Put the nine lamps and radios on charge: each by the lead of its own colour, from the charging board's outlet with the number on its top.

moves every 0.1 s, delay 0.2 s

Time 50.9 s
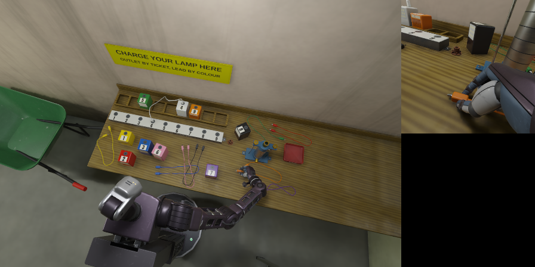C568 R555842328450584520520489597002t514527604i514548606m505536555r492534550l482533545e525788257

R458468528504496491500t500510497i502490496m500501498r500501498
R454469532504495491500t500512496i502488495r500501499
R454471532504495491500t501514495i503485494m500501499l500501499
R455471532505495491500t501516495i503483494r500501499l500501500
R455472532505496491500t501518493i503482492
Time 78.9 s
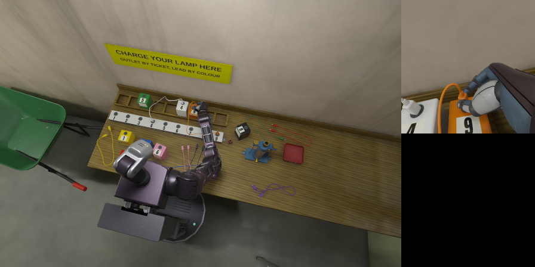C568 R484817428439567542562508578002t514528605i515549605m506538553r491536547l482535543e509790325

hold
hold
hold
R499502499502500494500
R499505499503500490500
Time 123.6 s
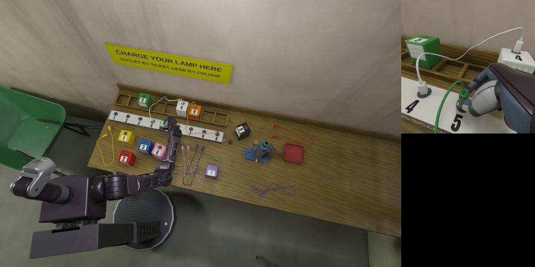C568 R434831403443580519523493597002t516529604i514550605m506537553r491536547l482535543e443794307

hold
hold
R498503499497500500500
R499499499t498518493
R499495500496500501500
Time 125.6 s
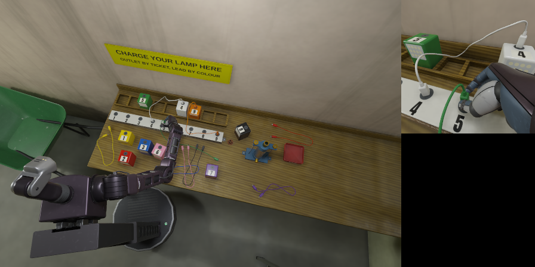C568 R434831403438578512523504597002t512529604i514550605m506537553r491536547l482535543e444793310

R499507498
hold
hold
hold
R499506498501500500500t502523490i504477489
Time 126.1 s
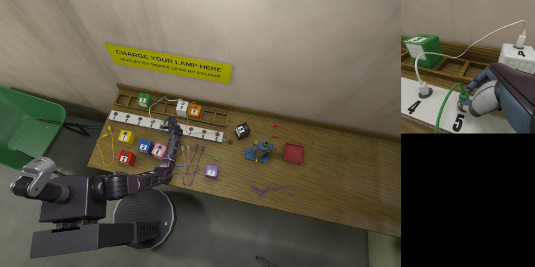C568 R434832403439578514523500597002t514529604i514550605m506537553r491536547l482535543e443793309

R499508497503500500500t502524489i504476488
R499510496504500500500
R499512496503499500500
R499513497503499500500
R498513498503500500500
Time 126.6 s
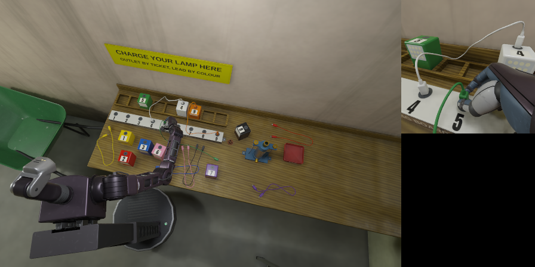C568 R434832403438576519524495597001t514530604i514550605m506537553r491536547l482535543e443794308

hold
hold
R498510498
hold
hold
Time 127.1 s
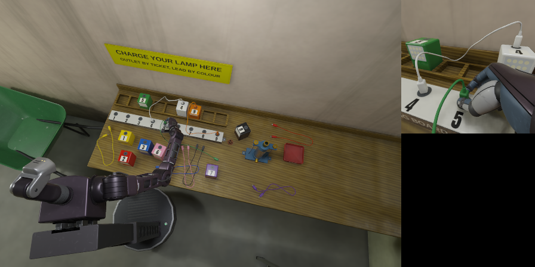C568 R434834403438575522524491597000t515531603i514551605m506537553r491536547l482535543e442795307

R499505499499500500500t500512496i501486495
R499501500500500500500t499500500i500499500
R499500500t500498500i500502500
Rt500496500i500504500
Rt499491500i500508500m500500502r500500501l500500501
Rt498490500m500500505r500500503l501498504
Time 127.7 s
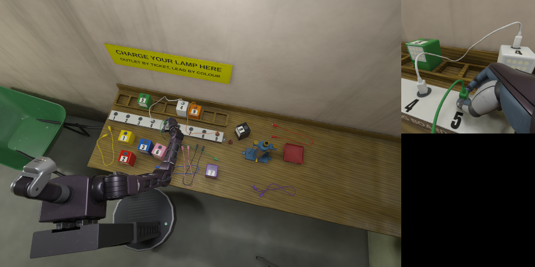C568 R434834403437575522524491597005t515528604i514554605m506537553r491536547l482535543e442795306

Rt498493501i499504500r500499503l500499503
Rm499500505r500498506l501498505
R503494498500500499500m499500505
R509485496r500500503
R518473490499501496500r500500502l500500501
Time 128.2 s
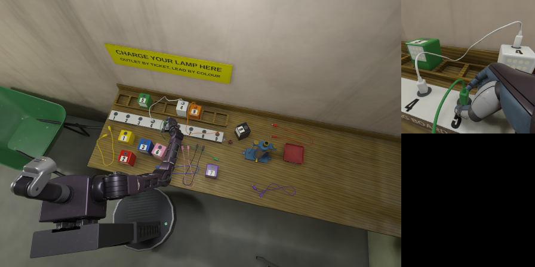C568 R435833403438575522524491597017t513519605i513560605m505537560r492534553l482533548e442795306

R525463484497502491500m500500501l500500501e522492483
R529459479495503486500e526489481
R530460477494503483500r500499501e527486482
R530467476493504482500
R532473475493504482500
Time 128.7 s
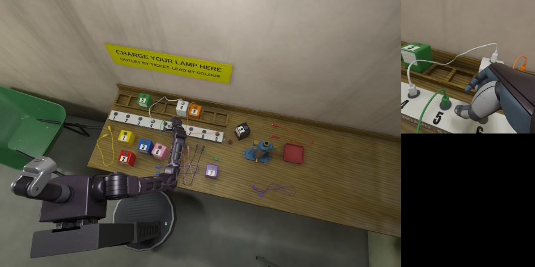C568 R448817395452586520526492596017t513519605i513560605m505537562r492534555l482533550e453791298

R534481473493504482500
R536488472493503482500
R538494470492503481500
R539497470492503482500
R540499469492504482500
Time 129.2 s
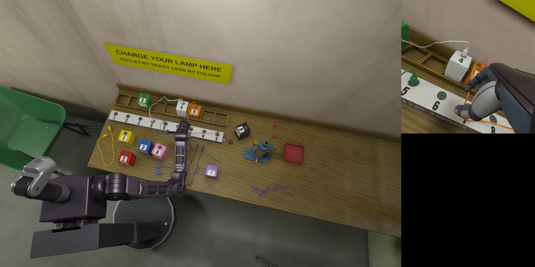C568 R467809382483598512530494595017t513519605i513560605m505537562r492533556l482533550e464783289

R539499470492503482500
R540501469491503481500
R539501470491503481500
R538505471491503482500
R536510472491503482500
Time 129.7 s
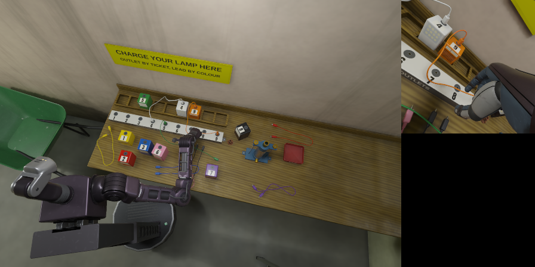C568 R488809367514599499533496594017t513519605i513560605m505537562r492533556l482533550e470777279

R533518475491503481500
R529526477491503481500
R527534479491503482500
R525539481491503482500
R522541483491503483500
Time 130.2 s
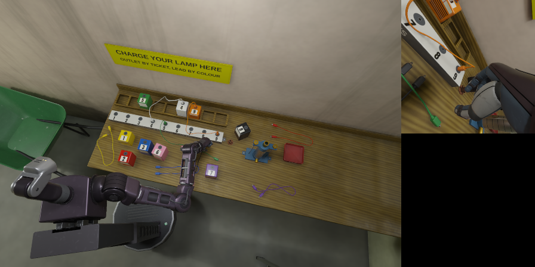C568 R506818354544589484537499593017t513519605i513560605m505537562r492533556l482533550e469777273

R518539486492502485500
R512533490494502489500
R508526493496501492500
R503517496
R501508499
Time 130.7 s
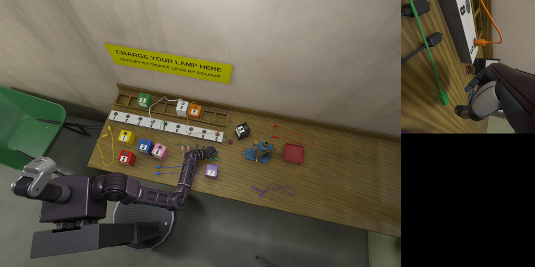C568 R516835348561574472541500591017t513519605i513560605m505537562r492533556l482533550e463784276

hold
hold
hold
R499504500500503500500
R499509500500505500500
R499513501500505500500
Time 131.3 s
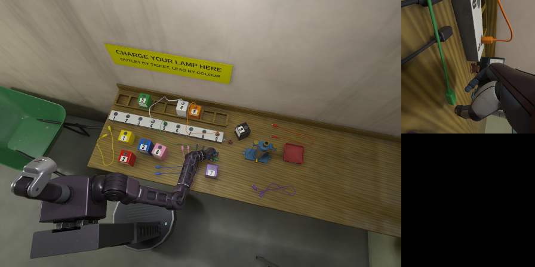C568 R516838347562573472542500591017t513519605i513560605m505537562r492533556l482533550e462785277

R499513501500504500500
R499510501
R499507500
hold
hold
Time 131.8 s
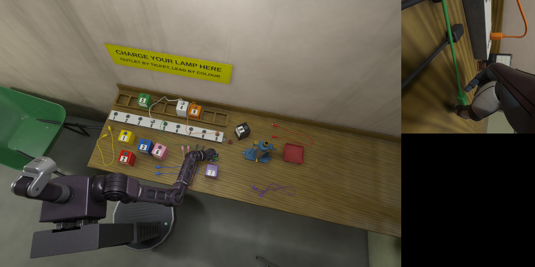C568 R516844347560573468547500588017t513519605i513560605m505537562r492533556l482533550e459788281

hold
Rt500506500i500495500
hold
Rt500506500i500494500
Rt500505500i500494500
Rt500505500i500494500
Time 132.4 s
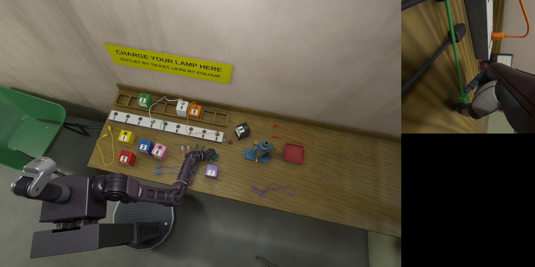C568 R516844347560573468547500588009t513524605i513556606m505537562r492533556l482533550e459788281

Rt499505500i500494500
Rt500504500
Rt500508497i501491497r500500499
Rt502516494i503484494m500500497r500500498l500500498
Rt503522491i504479490r500500497l501500498
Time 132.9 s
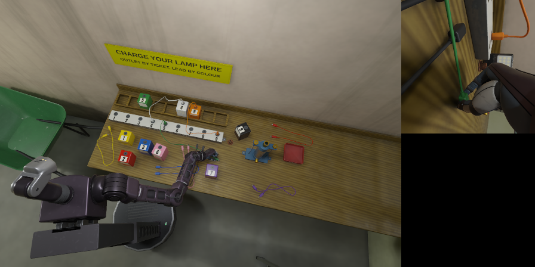C568 R516844347560573468547500588004t512528605i513551606m505537562r492533555l482533550e459788281

hold
Rt503522491i504479490m500500497r500500498l501500498
Ri503480491r500500498
Rm500500497r500500498l500500498
hold
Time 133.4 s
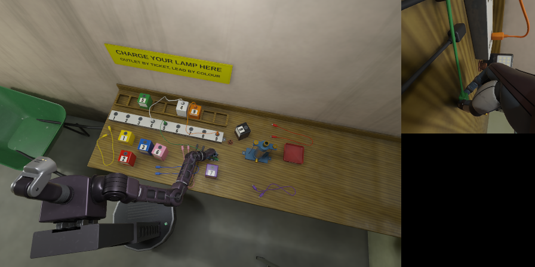C568 R516844347560573468547500588002t513529605i513549605m505537558r492533552l483533547e459788281

R498498500m500500498r500500498l500500498
R493489501501499501500
R486479503503497503500m500500498r500500498l500501498
R474468507507494506500
R462463509510492509500e507490475
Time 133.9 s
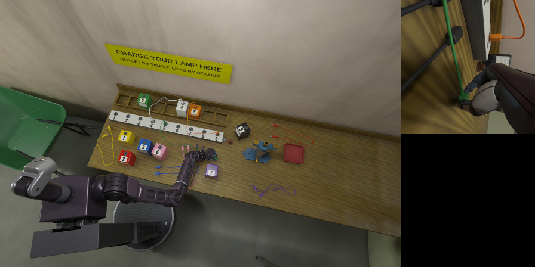C568 R513839348559576472544499590002t513529604i515549605m505537555r492533549l482534544e459787278

R456462510511491511500m500501498r500501499l500501499e506489475
R453463511511490513500e506489479
R453465512511489513500
R453465512510489514500
R454465512510488514500t504522491r500501499
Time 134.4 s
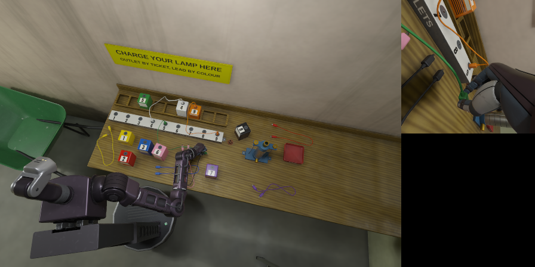C568 R493823353546588493532491594002t513529604i515549605m505538553r492534548l482535543e462783267

R454466512510488514500
R454467512509488514500
R454467512508488515500
R455468512508487515500r499501500
R455468512508487515500
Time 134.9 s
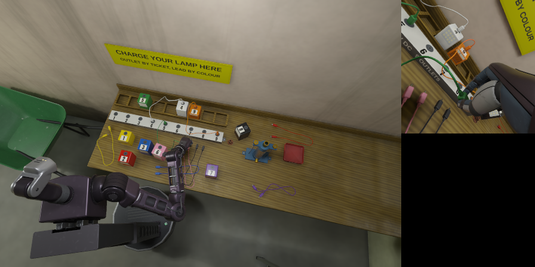C568 R470806359523596514516482597002t513529605i515549605m505538552r492535547l482535543e464779264

R456469512507487515500
R456469513506487515500
R456470513506487515500e511492515
R457470513506487515500e510493518
R456470513505486515500
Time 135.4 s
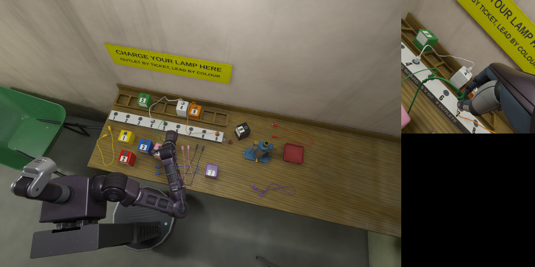C568 R447791364494596527500473596002t513529605i515549605m505538552r491536547l482535543e468777269

R457471513504486515500
R457471513504485515500
R457471513504485515500
R457471513503485515500
R458471513503486515500
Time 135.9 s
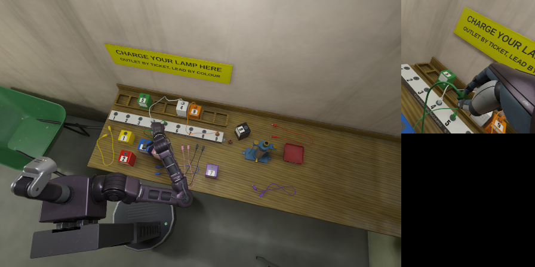C568 R425776370464589528484465592002t513529605i515549605m505538552r491536547l482535543e472773282

R458472514502486515500t505522491
R457472514502485515500
R458472514502485515500
R458473516501486515500e487505541
R459479524499489515500e477511546
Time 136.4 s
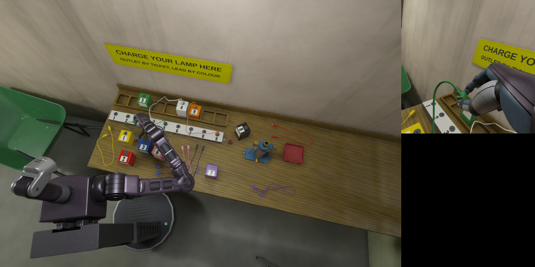C568 R404762375437576518472457586003t515529605i515549605m505538552r491536547l482535543e473770300

R461488533497494514500e470515546
R473505540495503509500e470515535
R487520543493512504500
R500530542491517501500
R505533539491519500500
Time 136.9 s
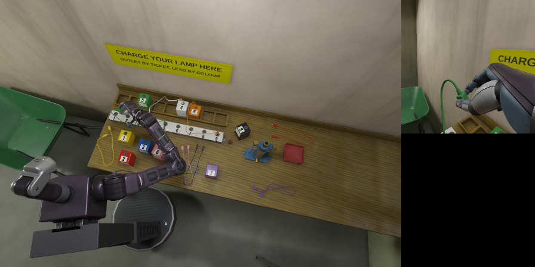C568 R389759391424564510476458587003t516529605i515549605m505538552r491536547l482535543e460776318

R507533538491520500500
R507534539491520500500
R507534538491520500500t501522491
R507534538491520500500
R507534537492520501500
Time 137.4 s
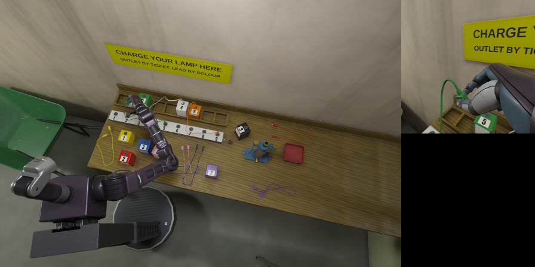C568 R392775410429566523506472596003t516529605i515549605m505538552r491536547l482535543e449782323

R507534537492520502500
R508535537492520502500
R508535538492520503500
R507536538492520503500
R507536536492519503500
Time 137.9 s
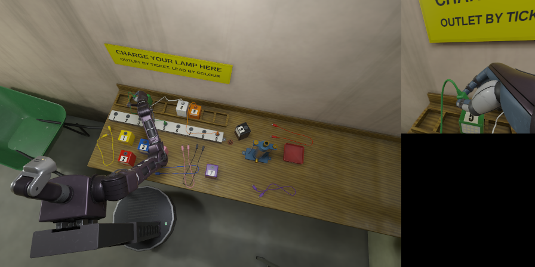C568 R396792430435567536537487592003t515529605i515549605m505538552r491536547l482535543e434786330

R506535532493518503500
R505532527495515503500
R502527518497511502500
R501522510498507501500
R499513503
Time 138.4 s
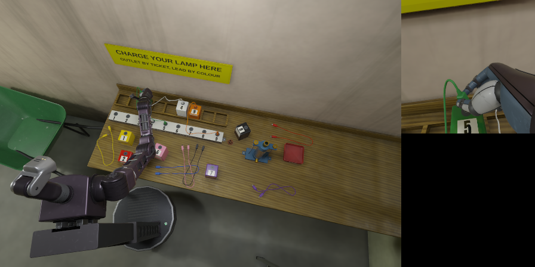C568 R398807445442568545560499580003t515529605i515549605m505538552r491536547l482535543e419782339

hold
hold
hold
R500502497504500505500
R500504496508499511500
R501506496511499514500
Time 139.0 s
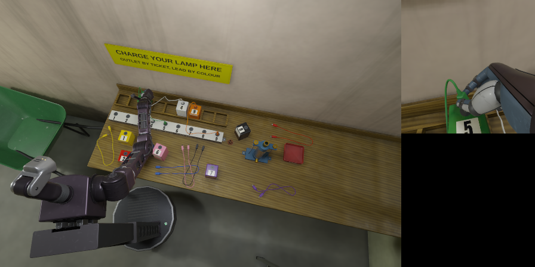C568 R398811446443568546562500578003t515529605i515549605m505538552r491536547l482535543e417782340

R501504496511499514500
R501503497508500509500
hold
hold
R499499499500500500500
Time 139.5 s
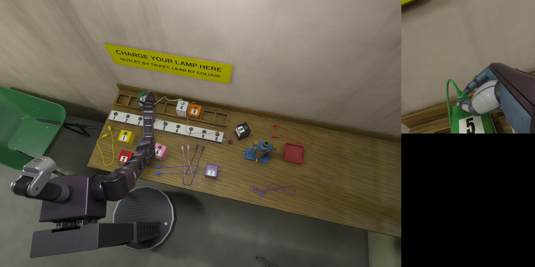C568 R399812445431548554561500579003t515529605i515549605m505538552r491536547l482535543e420784337

hold
hold
R499499499502500500500
R499500499504500500500
R499502499
R499503499502500500500
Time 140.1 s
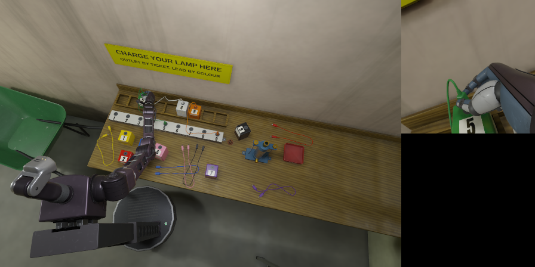C568 R399812445430547555561499579003t515529605i515549605m505538552r491536547l482535543e421784336

R498504498502500499500
R498504498503500497500
R498506498504500496500t500522491
R499508498504500496500
R499507498503500497500
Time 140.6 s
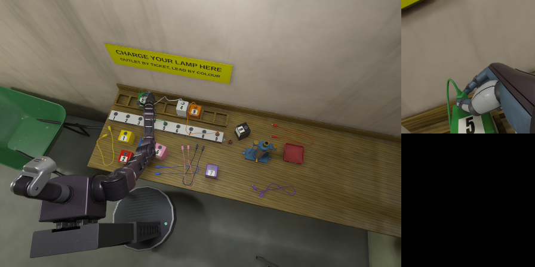C568 R399814445431545557561494579002t516529605i515549605m505538552r491536547l482535543e420784336

hold
hold
R498506499500500499500t500524489i503477489
R498508498501500497500t500526488i504475487
R498510498502500496500t500527488i504474487
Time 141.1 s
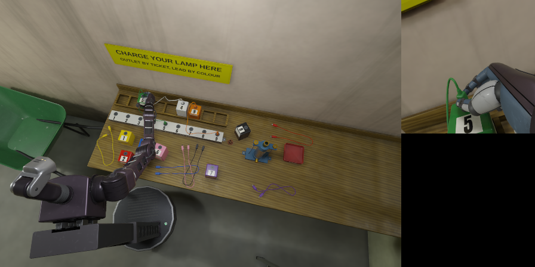C568 R399815445433545559561489578002t516529605i515549605m505538552r491536547l482535543e420785336

R498511498502500496500
R498511498502500496500
R498511498502500496500t498525488
hold
hold
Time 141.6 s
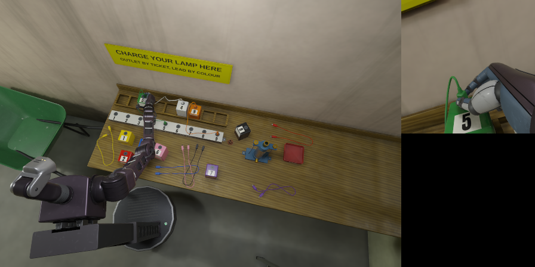C568 R398816445435544562561481577001t518531604i513550606m505538552r491536547l482535543e420784337

hold
R499505499499500499500t497512496i502485495
R500501500t500500501i500499500
R500500500500500500500t500498500i500502500
Rt500497500i500504500
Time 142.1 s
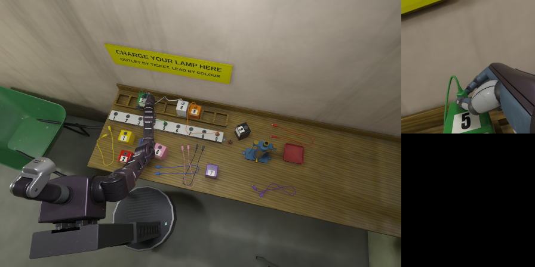C568 R399816445436544563561479577002t518530605i513551606m505538552r491536547l482535543e420785337

Rt498491499i500510499m500500502r500500501l500500501
Rt496490499i500508499m500498504r500499504l500499503
Rt495491499m500498506r500499503
Rt496497500i499501500m500499506r500499505l501499504
Rm500500505r500499504l500500503
